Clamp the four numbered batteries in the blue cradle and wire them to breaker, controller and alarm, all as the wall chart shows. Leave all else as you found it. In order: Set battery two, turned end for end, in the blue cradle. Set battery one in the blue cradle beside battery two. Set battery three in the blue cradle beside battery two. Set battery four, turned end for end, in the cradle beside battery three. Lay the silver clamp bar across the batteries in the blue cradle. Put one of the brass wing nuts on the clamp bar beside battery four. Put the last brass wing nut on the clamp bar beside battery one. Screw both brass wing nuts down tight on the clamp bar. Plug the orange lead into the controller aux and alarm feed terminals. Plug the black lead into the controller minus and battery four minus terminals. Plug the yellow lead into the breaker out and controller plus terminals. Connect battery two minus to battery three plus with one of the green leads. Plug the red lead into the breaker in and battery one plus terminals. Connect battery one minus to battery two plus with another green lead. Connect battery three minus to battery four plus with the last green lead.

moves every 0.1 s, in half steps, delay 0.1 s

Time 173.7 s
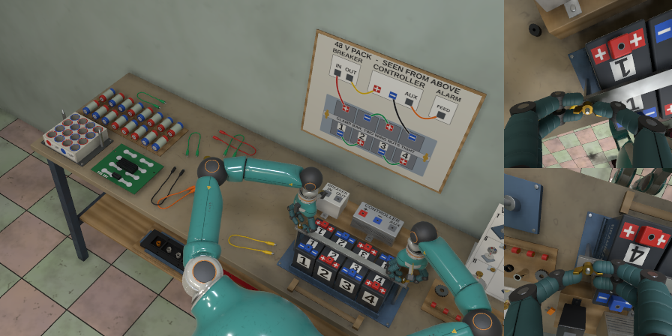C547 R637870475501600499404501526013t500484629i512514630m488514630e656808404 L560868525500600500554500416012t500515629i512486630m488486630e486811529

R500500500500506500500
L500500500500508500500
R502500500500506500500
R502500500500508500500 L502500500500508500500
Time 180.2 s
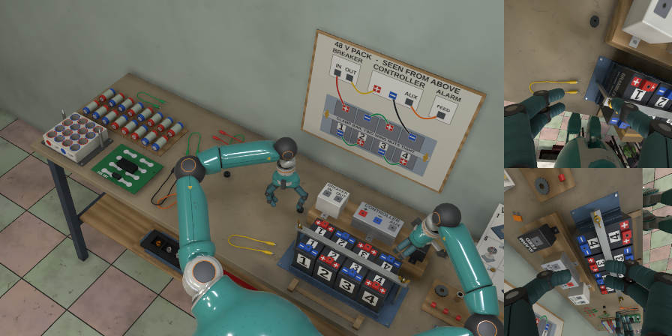C547 R634839486484595526427506432042t500470629i512529631m488529630e656806400 L546856539511599488596486475065t500542641i512459643m488459643e468808527

R494488522532442487500e504506488 L469524531490448500500
R492488522534442485500 L469524531492448500500
R492488522536444483500 L469524529492450500500
R494488522536446483500 L471524529490450500500
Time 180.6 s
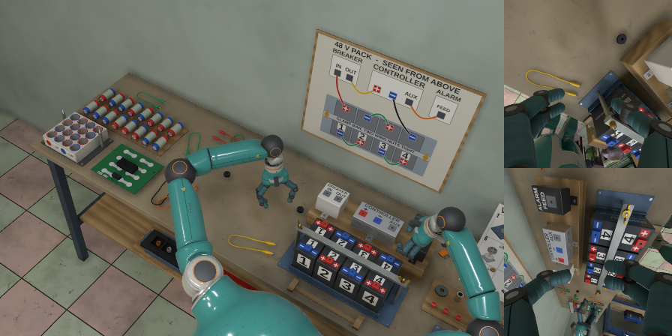C547 R632836491477589539464530412042t500470629i512529631m488529630e657808398 L540861545516598486598486515065t500542641i512459643m488459643e461811526

R494488522536448479500 L471522531490450500500
R494488522538450477500 L469524531490450502500e478500492
R492488522540450475500 L469524529490448502500
R492488522542452473500 L471522529492450502500
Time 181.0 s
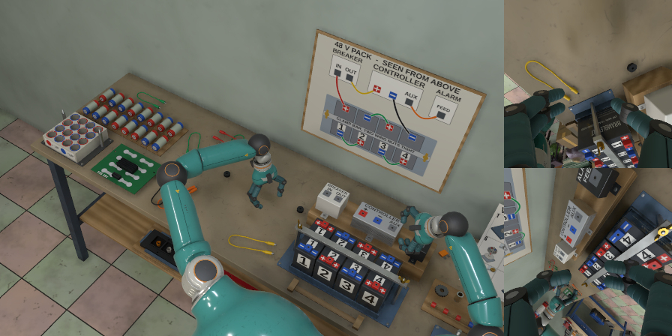C547 R631834496471580553506556418042t500470629i512529631m488529630e658812396 L533866552521597486585489552065t500542641i512459643m488459643e455812525

R494490522541456471500 L471524529490450502500
R494488522541458469500 L471524529490448502500
R492488522543460467500 L469522531492448502500
R492490522543462465500 L471522529492450502500
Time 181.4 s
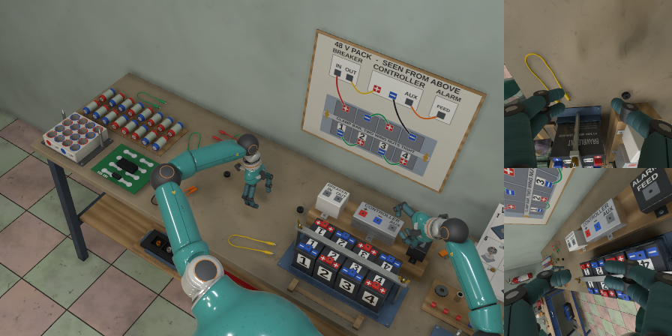C547 R629831501467568565544572447042t500470629i512529631m488529630e659816394 L527871558525596487558495581065t500542641i512459643m488459643e450814523

R494490522543464463500 L471522529492450504500
R494488524543466461500e504516492 L471522529492450504500
R492488524545470459500 L471524529492448504500
R492490522545472459500 L469524529492448502500
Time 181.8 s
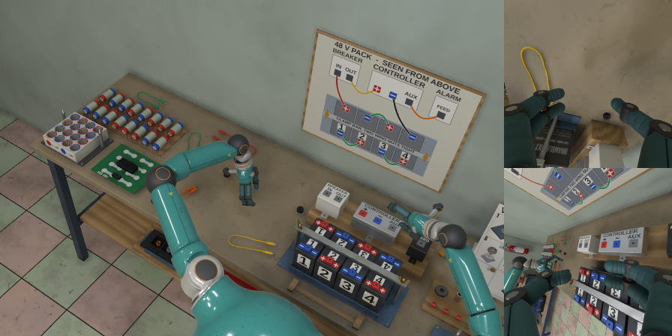C547 R627828507464554576574566487042t500470629i512529631m488529630e660820393 L520876565527596491523502597065t500542641i512459643m488459643e447815522

R492490522545474457500 L469522529492450502500e492500496
R492490524545476455500 L471522529492450504500e494498496
R492488524545480455500 L473522529494448504500e496500498
R494490522543484455500 L471524529494450504500
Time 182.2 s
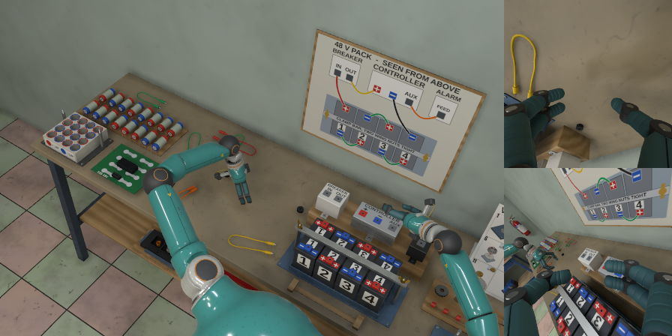C547 R625825512463538585590537522042t500470629i512529631m488529630e661825393 L513881571528596496484509598065t500542641i512459643m488459643e445816521

R494494518535488461500 L476520524494458504500
R494492514527492471500 L482512518496470502500
R498496508514496484500 L490506508498484502500
L496502502
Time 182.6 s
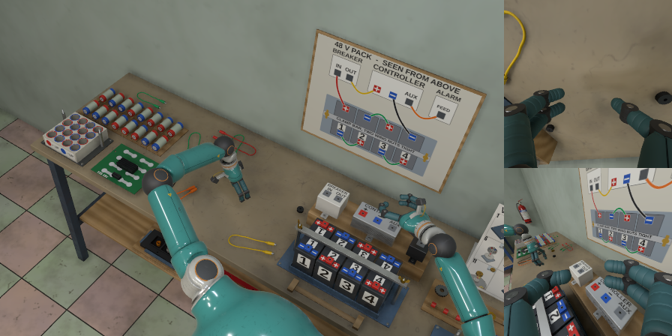C547 R624823516464525590593503537042t500470629i512529631m488529630e661830394 L508885577526597500454512588065t500542641i512459643m488459643e445816521

hold
hold
hold
B498503500
B494509500
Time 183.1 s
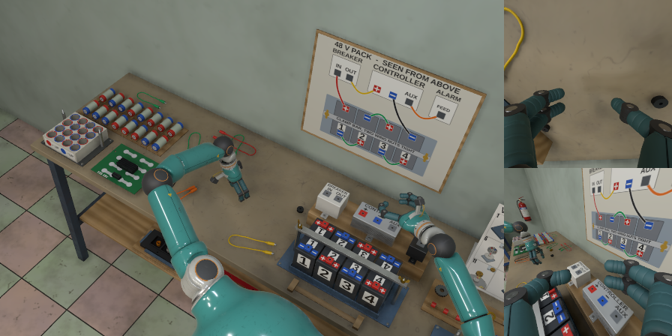C547 R624822516464524590593500537042t500470629i512529631m488529630e661830395 L508886577525597500452512587065t500542641i512459643m488459643e445816521

B490516500
B486522500
B483527500
B481531501
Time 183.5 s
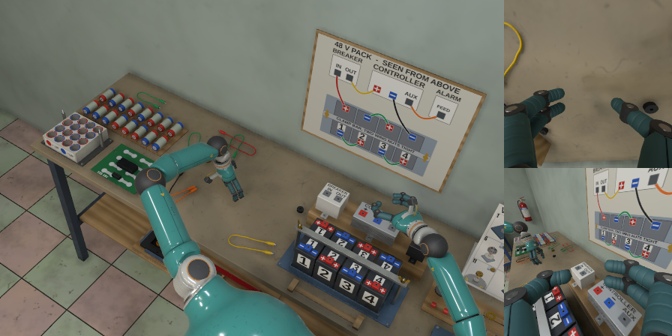C547 R617822516464524590593500537042t500470629i512529631m488529630e654830395 L501886577525597500452512587065t500542641i512459643m488459643e437816521

R498500500 B480533501
B479534500
B479534500
B480532500
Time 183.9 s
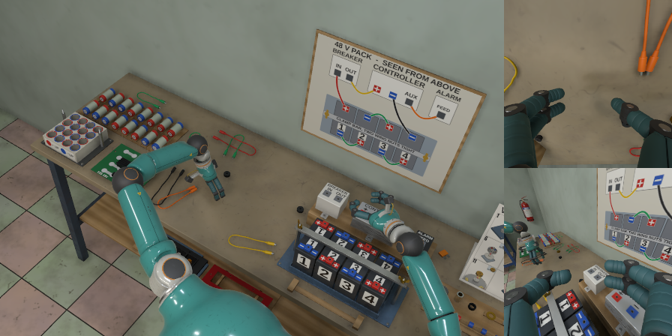C547 R600822517464525590593500537042t500470629i512529631m488529630e637830395 L483886577525597500452512587065t500542641i512459643m488459643e420816522

B482529500
B484525500
B487520501
B491515501
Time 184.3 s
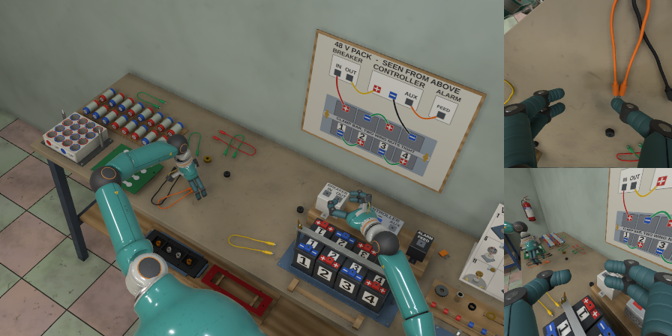C547 R584822517464525590593500537042t500470629i512529631m488529630e622830395 L468886578525597500452512587065t500542641i512459643m488459643e405816522

B495508500
hold
hold
hold
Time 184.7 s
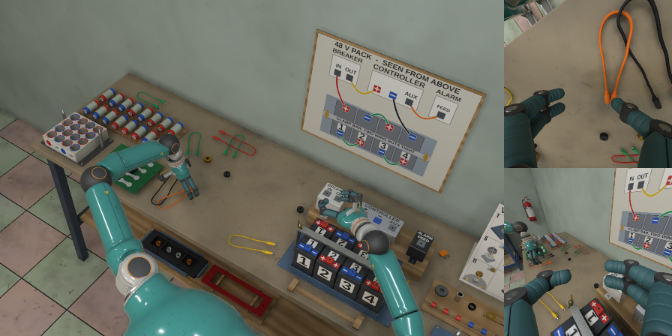C547 R579822517464525590593500537042t500470629i512529631m488529630e617830396 L462886578525597500452512587065t500542641i512459643m488459643e400816522

hold
hold
L498512498
L498526494
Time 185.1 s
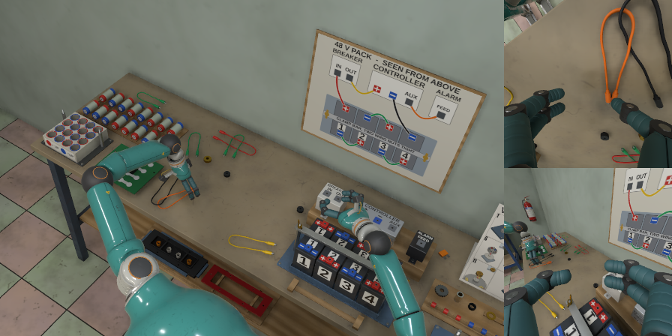C547 R580822517464525590593500537042t500470629i512529631m488529630e617830396 L463886578525597500452512587065t500542641i512459643m488459643e400816522

L496538492
L494542494
L496540496
L500532498
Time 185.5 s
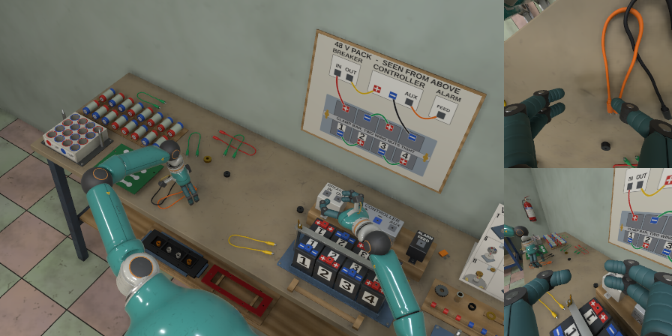C547 R580822517464525590593500537042t500470629i512529631m488529630e617830396 L462893576525597500452512587065t500542641i512459643m488459643e399818522

L500524498
L500516500
L504508502
L510502504
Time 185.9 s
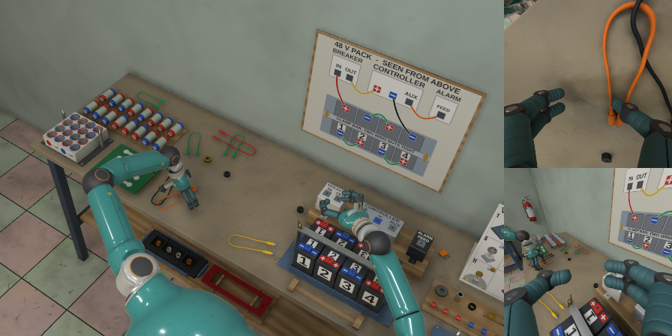C547 R580822517464525590593500537042t500470629i512529631m488529630e617830396 L462899576525597500452512587065t500542641i512459643m488459643e400820523

L518502506
L522502508
L524502508t500501500
L522502508
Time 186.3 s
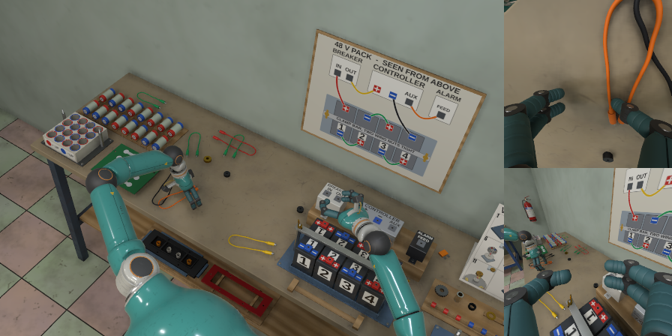C547 R580822517464524590593500537042t500470629i512529631m488529630e617830396 L465899577525597500452512587065t500542641i512459643m488459643e403821524

L522502506
L524502504t500501501
L524502500
L524502496t500500501
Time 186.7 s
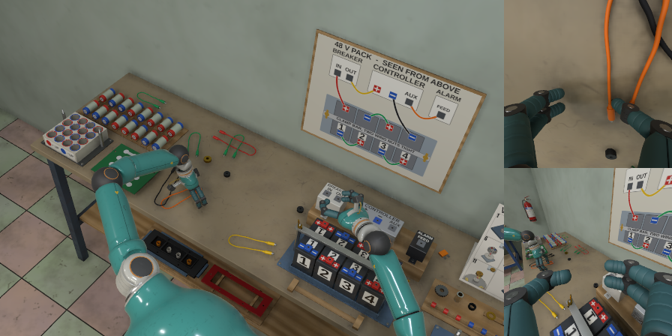C547 R579822517464525590593500537042t500470629i512529631m488529630e617830396 L470899578525597501451512587066t500542641i512459643m488459643e406822526

L522502490
L520502486
L516502488t500498500
L514502490
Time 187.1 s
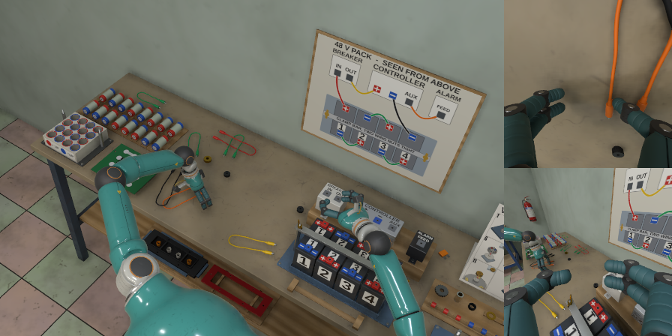C547 R580822517464525590593500537042t500470629i512529631m488529630e617830396 L474899577525597501451512587068t500544642i512459643m488459643e408821527

hold
Lt500498500
Lt500497500
hold
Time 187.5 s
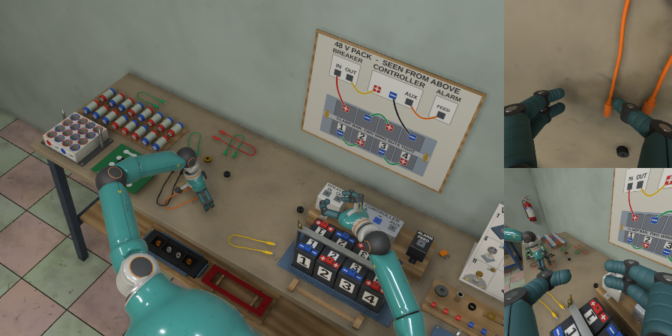C547 R580822517464525590593500537042t500470629i512529631m488529630e617830396 L476899576525597501452512587067t500543642i512459643m488459643e409821527

hold
hold
L500492500t500497496i500504494m500504494
L498480502t500492492i500512488m500512488
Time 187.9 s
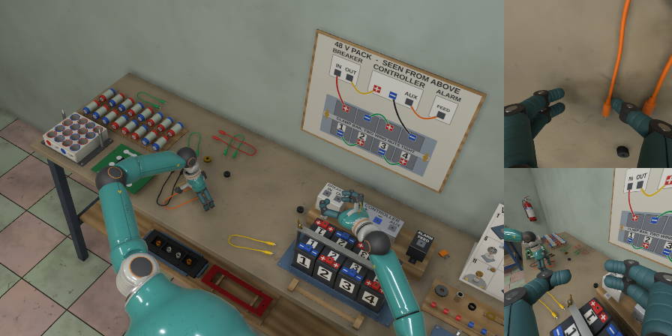C547 R580822517464524590593500537042t500470629i512529631m488529630e617830396 L476899576525597501452512587065t500542642i512459643m488459643e409821527

L492466508t500490488i500512489
L486464516t500491491i500510493m500510493
L483474528500498500500i500509498m500509498
L479488536500496500500i500511499m500512499
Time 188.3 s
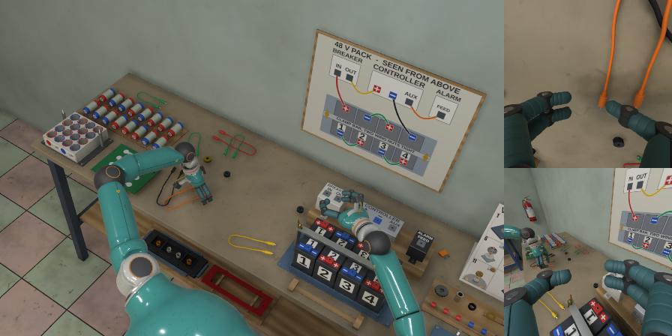C547 R580822517464524590593500537042t500470629i512529631m488529630e617830396 L475893577525597500452512587042t500531631i512472631m488471631e408820526

L479496538500496500500t500498500i500505500m500505500
L479496540500496500500t500495500i500505500m500505500e514498504
L477498540500496500500t500493500i500503500m500503500e516502506
L477496540t500495500
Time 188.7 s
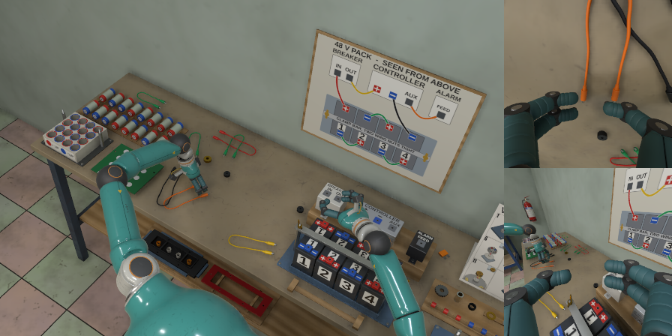C547 R580822517464525590593500537042t500470629i512529631m488529630e617830396 L470891585525597501449513585030t500527629i512480631m488480631e410820527

L481500532500498500500t500496500
L486498524502498500500t500496500
L492500512t500498500
L498500504t500496498i500504499m500504499
